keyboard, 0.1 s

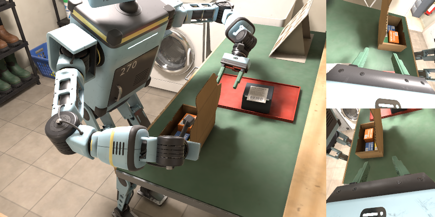R 39 673 716, 24 63 74, 95 2 -32, 65. L 228 685 1098, -45 60 -66, -83 -2 55, 65. Base. Camera 1662, -3 59 81, 100 5 0

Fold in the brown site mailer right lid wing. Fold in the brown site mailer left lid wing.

R> d7 f5 s2 i3 q1 l1 L> d9 s5 k2 e1 j1
